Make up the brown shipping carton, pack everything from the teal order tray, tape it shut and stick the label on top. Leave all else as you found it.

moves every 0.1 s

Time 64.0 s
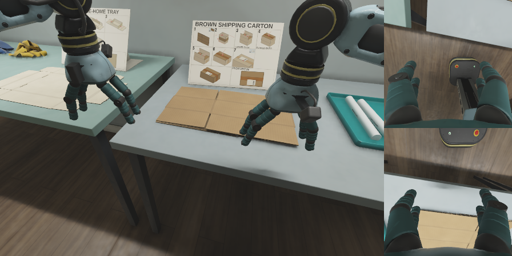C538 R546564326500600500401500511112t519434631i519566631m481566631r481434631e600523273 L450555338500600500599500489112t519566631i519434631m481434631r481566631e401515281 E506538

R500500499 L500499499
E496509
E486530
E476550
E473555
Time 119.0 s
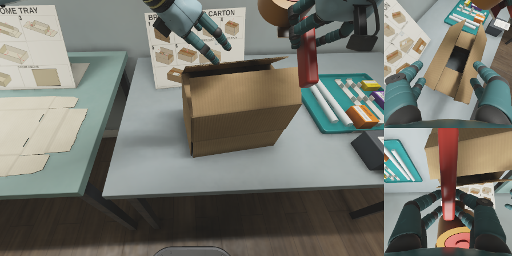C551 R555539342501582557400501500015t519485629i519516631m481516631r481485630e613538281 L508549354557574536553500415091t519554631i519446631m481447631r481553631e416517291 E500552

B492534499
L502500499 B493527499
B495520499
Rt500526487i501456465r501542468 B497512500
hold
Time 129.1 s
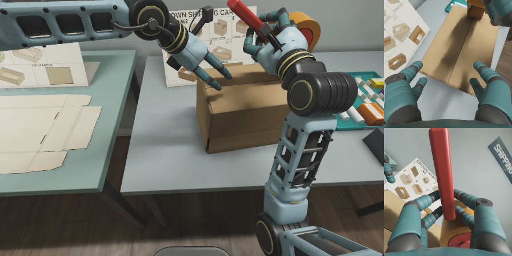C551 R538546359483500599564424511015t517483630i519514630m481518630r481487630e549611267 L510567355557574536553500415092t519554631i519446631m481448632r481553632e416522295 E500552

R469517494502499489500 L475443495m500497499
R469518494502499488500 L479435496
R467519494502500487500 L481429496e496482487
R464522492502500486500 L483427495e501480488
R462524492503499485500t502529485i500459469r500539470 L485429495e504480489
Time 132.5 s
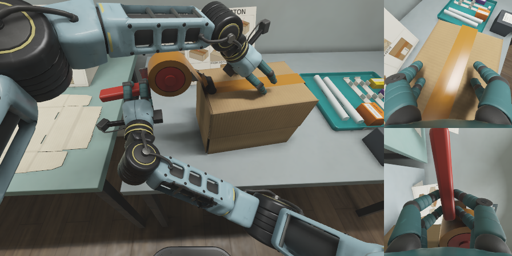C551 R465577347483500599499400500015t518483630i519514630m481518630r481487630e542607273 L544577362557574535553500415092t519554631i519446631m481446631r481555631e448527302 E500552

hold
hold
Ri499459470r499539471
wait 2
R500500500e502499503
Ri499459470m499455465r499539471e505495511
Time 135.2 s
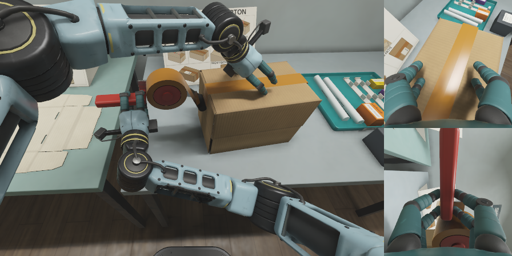C551 R461585346482500598502400500015t519484630i519515630m481513629r481482631e544603279 L545577362558574536553500415092t519554631i519446631m481445631r481556631e449527302 E500552

R496498499500500502500
R491492499499500506500 L501501500
R486485497499500510500 L501495500
R487474497498500514500e483489506 L502484500r500495502
R490460497497500517500e485484512 L502470500m500502501
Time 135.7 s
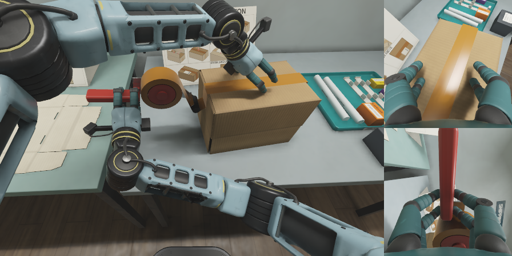C551 R457580345483500599514401503015t519484630i519514630m481513629r481482631e539602278 L544575361557574535553500415092t519554631i519446631m481445631r481552632e449527301 E500552

R495448497497500518500e487480517 L499453498m500501500r500501500
R499440497497500517500i499459470m499461470e489475521 L493440496
R501437498498500512500e489474520 L484426495r500503499
R502436499e490468524 L475415494
R502435499500500501500e490464524 L468414492
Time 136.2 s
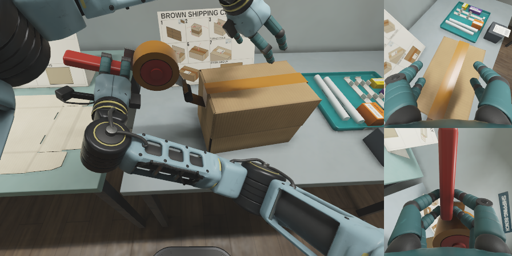C551 R456557345483500599533406506015t519484630i519515630m481513629r481482631e534592285 L539549361557574536553500415092t519554631i519446631m481446631r481554631e446519298 E500552

R503435498501500498500e493458527 L463419491
R504446498502500496500e498461524 L462434490
R507466499502500494500e504473518 L462450491
R514491501502500490500e515490512 L463464492
R523513503503500486500e528504509 L462474492
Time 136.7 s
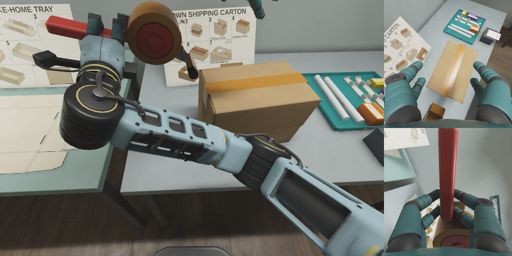C551 R459542345483500599527404505015t519484630i519514630m481513629r481482631e534580294 L525526358557574536553500415092t519554631i519446631m481446631r481554631e438510293 E500552

R534524505503500483500e540516505 L460480492
R545528507503500484500e548522501 L456486491
R552524508502500487500e553522499 L449492490
R557516509e556518498 L442497488
R561509509e558514496 L431501486
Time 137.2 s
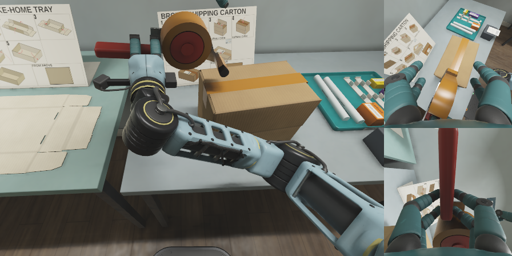C551 R476552348482500598511401502015t519484630i519514630m481513629r481482631e551587294 L506522355557574536553500415092t519554631i519446631m481446631r481554631e422509289 E500552

R564504510e560510493 L421504484
R568502511m500461471r500545466e564508489 L411507483499500501500
R572500511500501500500e567504485 L402510481
R576498512500501501500e570501480 L393514479
R580496513500501502500e572496474 L386518478
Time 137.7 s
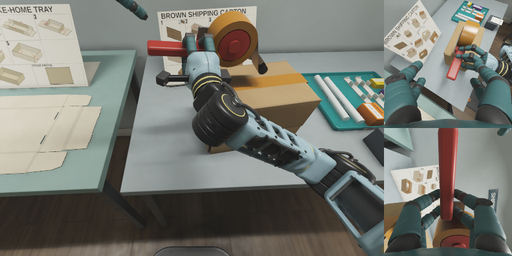C551 R500553353482500598511401502015t519484630i519514630m481513629r481482631e576590290 L474524349557573536553501415092t519554631i519446631m481446631r481554631e396517278 E500552

R570488512503500505500e562494474 L404517480
R552476512507499510500e544493480 L437512486
R537457514513496517500e526495487 L470507492
R531439519518494525500e513497493
R532424523523492532500e502500498
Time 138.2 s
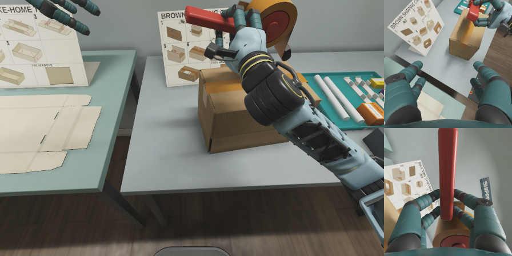C551 R522539360479484596532406491015t519484630i519515630m481513629r481482631e593588283 L449529345557574536553500415092t519554631i519446631m481446631r481554631e384526268 E500552

R534413525526490536500e490503504 L500500499
R534407524529489537500e475506512
R533404522530488537500e458507519
R524404512533486532500e445505524
R513404499536483525500e433501526
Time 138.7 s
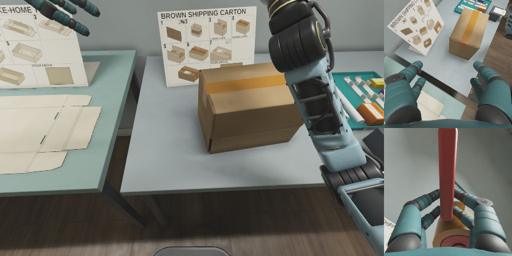C551 R534501368484440578575441470015t519483630i519514630m481513629r481483631e583590287 L449529345557574535553500415092t519554631i519446631m481446631r481554631e384526267 E500552

R495410479539482513500e433496524
R477419460540482501500
R464433443539483486500
R457446432538485473500m500461472r500545465
R464466433533489460500e551459510
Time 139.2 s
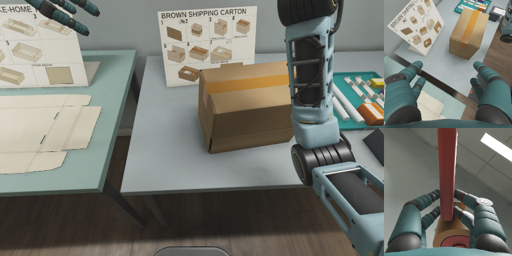C551 R523472350463413533579451462015t519483630i519514630m481513629r481483631e568584296 L449529344557574535553500415092t519554631i519446631m481446631r481554631e384526267 E500552

R479489441525494450500e588446496
R498515459514501443500e611436474
R516536476505509439500
R530550491498515438500
R539558499494519439500
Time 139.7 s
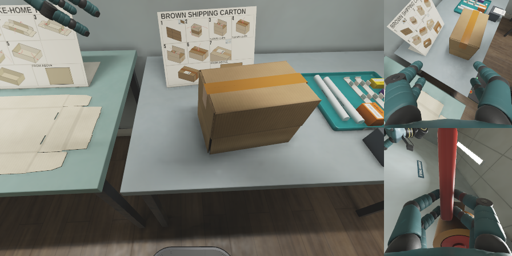C551 R522482337413459526525416451015t519484630i519514630m481514629r481483631e604562287 L449529345557574535553500415092t519554631i519446631m481446631r481554631e383526267 E500552

R543562504492521439500
R544563505491523440500
R543563506491523440500
R541563506491523440500
R540562506492523440500
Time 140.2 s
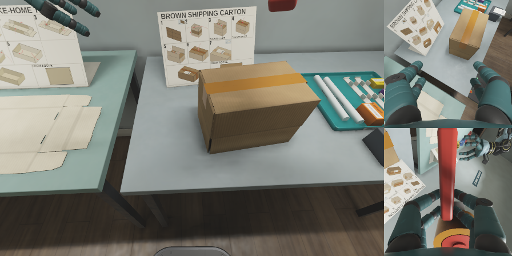C551 R538509340421534551445424466015t519484630i519515630m481514630r481483631e618544270 L449529345557574535553500415092t519554631i519446631m481446631r481554631e384526268 E500552

R538562505492522440500
R536560504493522441500
R534559504493521443500
R528551503494518449500
R522540503495514459500
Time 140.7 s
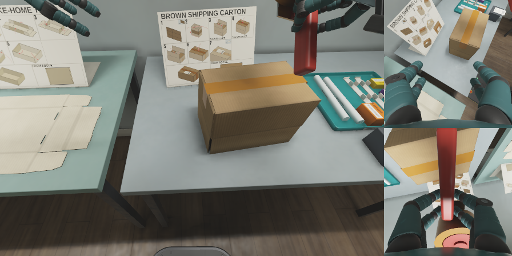C551 R553534343482579559402482494015t519484630i519515630m481515630r481484630e615536274 L449529345557574535553500415092t519554631i519446631m481446631r481554631e384526268 E500552

R513526501497509472500
R506514500499505484500
hold
hold
R499499498
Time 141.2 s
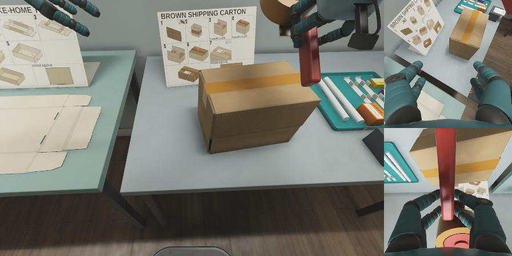C551 R556540343501582557400501500015t519484630i519515630m481515630r481484630e612534278 L449529345557574535553500415092t519554631i519446631m481446631r481554631e384526267 E500552

hold
R500499498501500501500
hold
hold
R500498498501500501500 L501499498
hold
Rm500459470r500544465
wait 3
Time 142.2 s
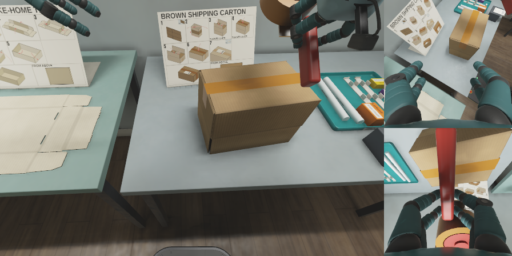C551 R556540343500582557400500500015t519484630i519515630m481515630r481484630e612534278 L449529345557574535553500415092t519554631i519446631m481446631r481554631e384526268 E500552

B501496500
B503488500
R501499499 B505480501
L505499500 B507472501
B509465502
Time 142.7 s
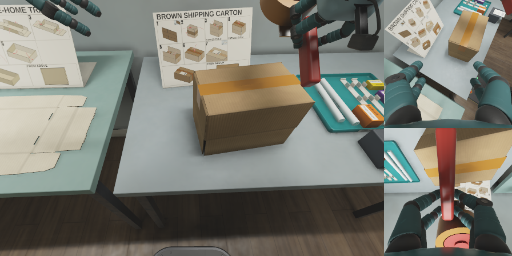C551 R556540343501582557400501500015t519484630i519515630m481515630r481484630e613534278 L449529345557574535553500415092t519554631i519446631m481446631r481554631e385526268 E500552

B510458502
B512452502
B513446502
B515441502
R502499499501500501500 B516437503
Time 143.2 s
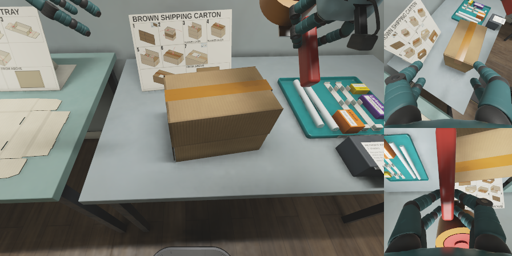C551 R556540343501582557400501500015t519484630i519515630m481515630r481484630e612534278 L449529345557574535553500415092t519554631i519446631m481446631r481554631e384526268 E500552

B517434503
R501498499 B517431503
B517429503
B518428503
B518428503
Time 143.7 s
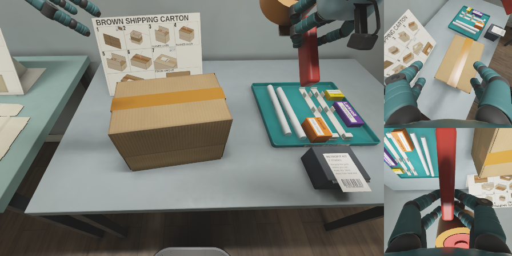C551 R556540343500582557400500500015t519484630i519515630m481515630r481484630e612534278 L449529345557574535553500415092t519554631i519446631m481446631r481554631e384526268 E500552

B518429503
B517431503
B516433503
B516437502
B515442502
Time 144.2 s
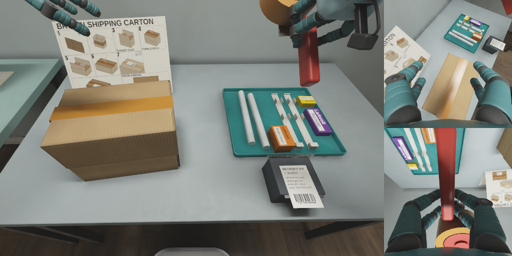C551 R556540343500582557400500500015t519484630i519515630m481515630r481484630e611534278 L449529345557574535553500415092t519554631i519446631m481446631r481554631e383526268 E500552

B513447502
B511452502
B510459502
B509466502
B507473501
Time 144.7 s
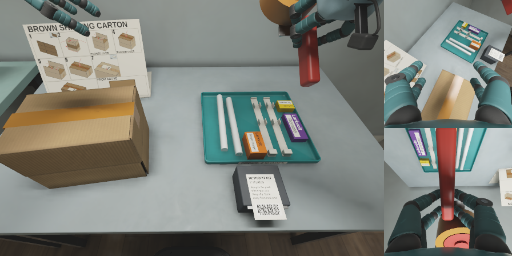C551 R556540343500582557400500500015t519484630i519515630m481515630r481484630e611534278 L449529345557574535553500415092t519554631i519446631m481446631r481554631e383526267 E500552

B505481501
B503489500
hold
hold
hold
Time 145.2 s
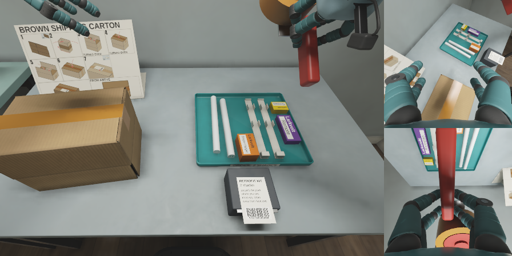C551 R556540343500582557400500500015t519484630i519515630m481515630r481484630e611534278 L449529345557574535553500415092t519554631i519446631m481446631r481554631e383526267 E500552

hold
hold
R510508504498499499500
R519517509494498498500
R533532516488496497500
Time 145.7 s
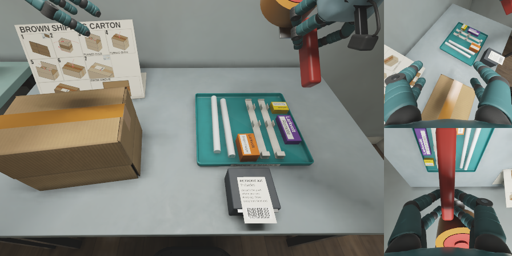C551 R558542344500583555400501499015t519484630i519515630m481515630r481484630e612535278 L449529345557574535553500415092t519554631i519446631m481446631r481554631e384526268 E500552

R545544521484495497500
R554553522482494497500
R560557520482495497500
R563559515483495498500
R566559510484496499500i501459470m501459469r501544464
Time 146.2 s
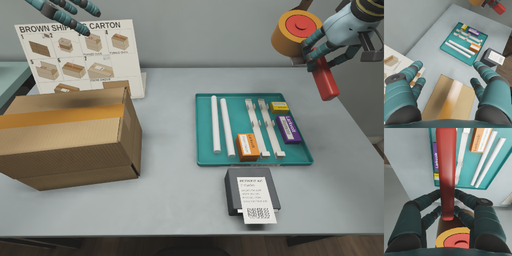C551 R578562352500594533400504491015t519484630i519515630m481515630r481484630e615542275 L449529345557574535553500415092t519554631i519446631m481446631r481554631e384526267 E500552

R567558504486496499500
R569558499487496500500
R569556493488496500500
R570555488489497500500
R570553482490498499500
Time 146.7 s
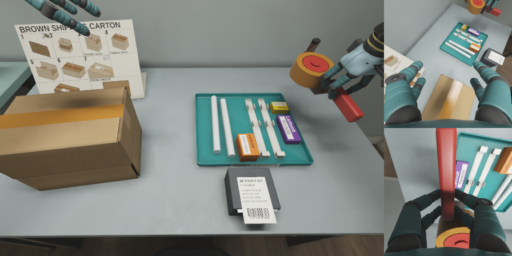C551 R601583353499599516401501485015t519484630i519515630m481515630r481484630e618549271 L449529345557574535553500415092t519554631i519446631m481446631r481554631e383526267 E500552

R570551477491498499500
R568550473492498499500
R563550471493498499500
R549553476
R532555483497499499500
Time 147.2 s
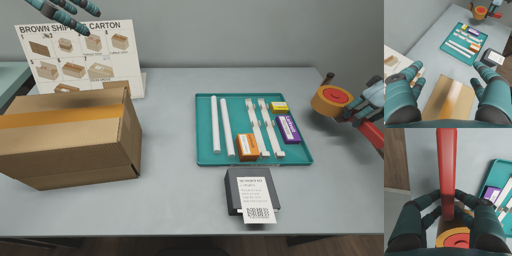C551 R630606343499600502402500482015t519484630i519515630m481515630r481484630e621553266 L449529345557574535553500415092t519554631i519446631m481446631r481554631e383526268 E500552

R517554490e499511501
R506550495e498509504
R501540497
R499531498501500500500t500522490i501467480m501466479r501536476 L498500498499499499500t500495500i500505500m500505500r500496500
R499518499t500508497i500487495m500487495r500514494 L496502497495495497500
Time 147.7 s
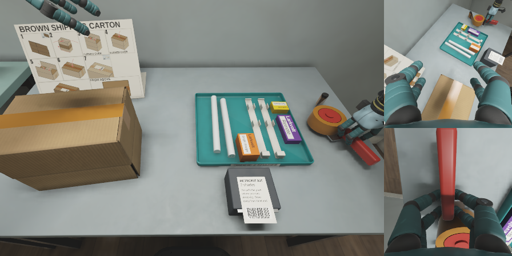C551 R634625341500600499402500482015t519484630i519515630m481515630r481484630e620557266 L449529345557574535553500415090t519553631i519447631m481447631r481553631e383526268 E500552

R499506499t500499500i500501500m500501500r500499500 L494505495490489495500t500490500i500510500m500510500r500490500
R499490499t500497500i500503500m500503500r500497500 L490510494482482491500t500488500i500512500m500512500r500489500
R499473499t500499500i500500499m500500499r500499500 L487513492476476488500t500488500i500512500m500512500r500489500
R499451499t500499500i500501500m500501500r500499500 L485515492472472486500t500488500i500512500m500512500r500489500
R496434500501499500500t500491500i500510500m500509500r500491500 L484516491470470485500t500494500i500511500m500511500r500489500
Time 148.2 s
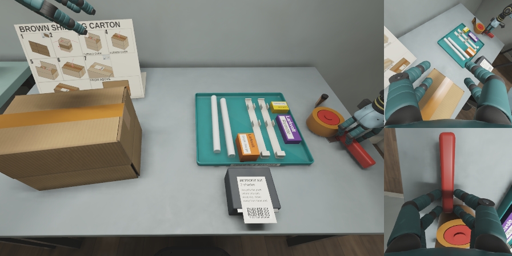C551 R634621341500600500402500482021t518481630i519518631m481518631r481481631e621555266 L446532343558575531570475433059t519537631i519462631m481462631r481540631e382528266 E500552

R485428504502494503500t500488500i500513500m500512500r500488500 L485516491469469485500t500495500i500505500m500505500r500495500
R470431510504488506500t500491500i500510500m500510500r500491500 L485517491468468486500t500496500i500505500m500504500r500495500e494505492
R452443517507480510500 L485518491467468486500i500505499m500505499r500495499e494504491
R437455522510474513500 L485517491467469487500t500490498i500516497m500516497r500484497
R427463521512470515500 L485517490467469487500t500496499i500505499m500505499r500495499
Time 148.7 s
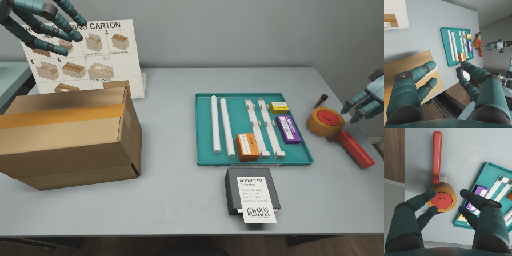C551 R622597346491599506407494465043t518470630i519530631m481529631r481471631e621551266 L440540340561575524579441485040t519529631i519473630m481473631r481529631e379531263 E500552

R422466518513468516500 L485516490467469488500t500502500i500497500m500497500r500502500
R420466513513467517500 L485516490467469489500i500493501m500493501r500506501
R419465508513467517500 L486516489467469490500
R420464502513467517500 L486516489467469490500
R420463496513467516500 L486516488466469491500
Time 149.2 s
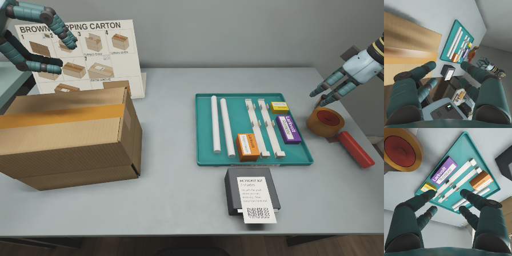C551 R591584351466593514432486428043t518470630i519530631m481530631r481470631e619550270 L435546336564575516563436544043t519530631i519471631m481471631r481530631e377534259 E500552

R421462490513467516500 L486515488466469491500
R422461485512467516500 L487515487466469492500
R423460479512467517500 L487514487466469492500
R426460474511468517500 L488514487465469493500
R429462469511469516500 L488513487465470493500
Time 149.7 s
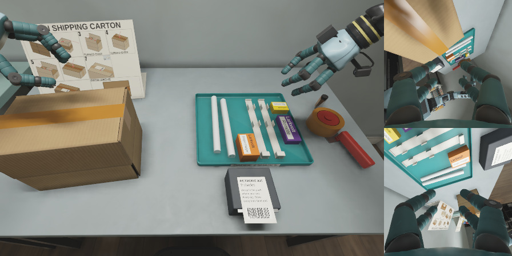C551 R561569346443582508472491404043t518470630i519530631m481530631r481470631e617550274 L429552331568573510527462588044t519530631i519470631m481470631r481530631e375538256 E500552

R435464466510471515500e493498511 L488513487466471494500e498505497
R446470469508475513500 L490511489471476495500e498503494
R459476474506481511500 L492508491477481496500
R475485483503488507500 L496505494486488498500
hold
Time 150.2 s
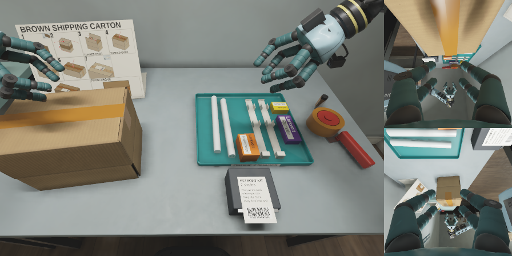C551 R540557335431572497504500400043t518470630i519530631m481530631r481470631e615549277 L426556328570571505496498600044t519530631i519470631m481470631r481530631e375540253 E500552

R496497496500497502500 L500501498
R499499498
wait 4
R500499498
hold
hold
hold
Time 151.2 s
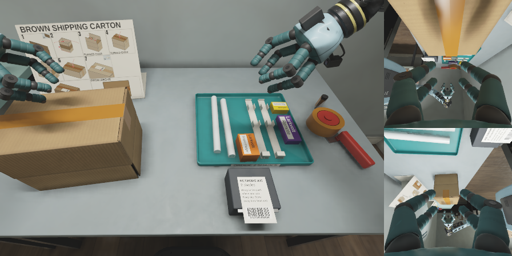C551 R539557334430571495506500400043t518470630i519530631m481530631r481470631e614549278 L425557327570571505494500600044t519530631i519470631m481470631r481530631e374540253 E500552

B500501500
B500507501
B500518504
B499532506
L494501498500500499500 B499544509
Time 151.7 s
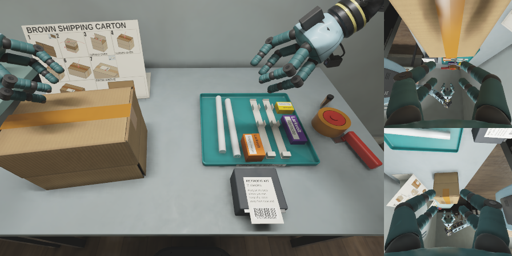C551 R538557334429570495506500400043t518470630i519530631m481530631r481470631e612549278 L425556327570572505494500600044t519530631i519470631m481470631r481530631e372540252 E500552

L494501498 B499553511
B499559512
B498562512
B498561512
B499557511
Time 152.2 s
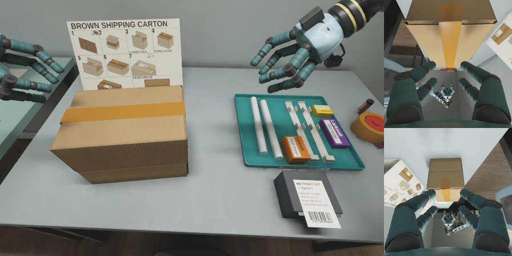C551 R539557334430571495506500400043t518470630i519530631m481530631r481470631e615549277 L426557327570571504494500600044t519530631i519470631m481470631r481530631e375540252 E500552

B499550510
B499540508
B499529506
B500515503
hold
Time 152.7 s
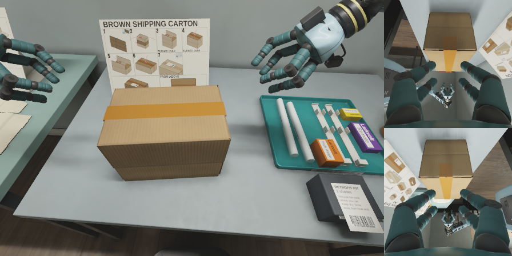C551 R540556334430571495506500400043t518470630i519530631m481530631r481470631e616549277 L426557327571571505494500600044t519530631i519470631m481470631r481530631e376540253 E500552

hold
hold
hold
hold
hold
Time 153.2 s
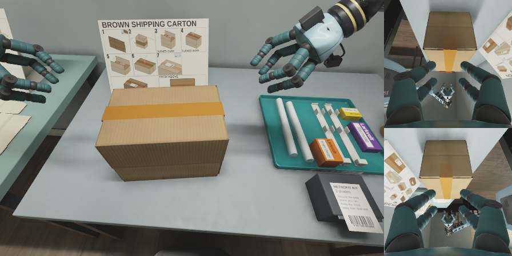C551 R539557334430571495506500400043t518470630i519530631m481530631r481470631e615549278 L425557327570571505494500600044t519530631i519470631m481470631r481530631e374540253 E500552

hold
R502500499
hold
hold
R500501499500500501500 L500501499500500499500
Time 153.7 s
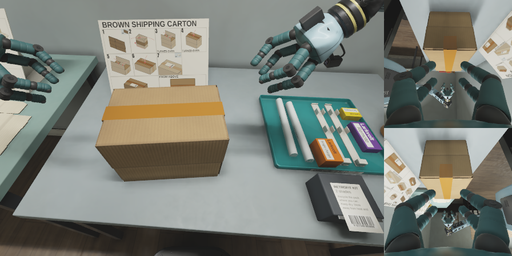C551 R539557334430571495506500400043t518470630i519530631m481530631r481470631e615549277 L425557327570571505494500600044t519530631i519470631m481470631r481530631e374540253 E500552

R499508499500500505500 L501508499500500495500
R498517500499500511500 L502517500501500489500
R496529500499500520500 L504529500501500481500
R495539501498500526500 L505539501502500474500
R494546501498500531500 L505546502502500469500
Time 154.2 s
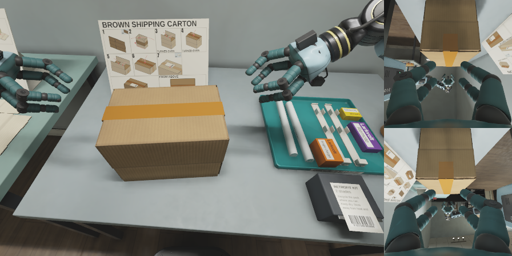C551 R537565335416554494507499400043t518470630i519530631m481530631r481470631e617555274 L427566328584555504495500600044t519530631i519470631m481470631r481530631e373545250 E500552

R494549501498500532500 L505549502502500467500
R494551502498501533500 L505550502502499467500
R493552502498501533500 L506552502502499467500
R490555501498502531500 L509555503502498469500
R485558500499502528500 L514558503502498473500
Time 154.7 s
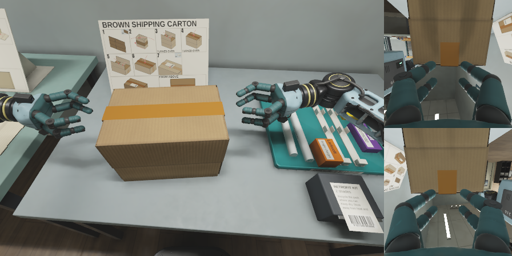C551 R533585336401514493507500400043t518470630i519530631m481530631r481470631e617569269 L430585329599513504495501600044t519530631i519470631m481470631r481530631e374550254 E500552

R478557499499502520500 L521557502502498481500
R473552498 L526552501
R473537497 L527537500501499495500
R476521497500500501500 L524521500
R484509497 L517509499
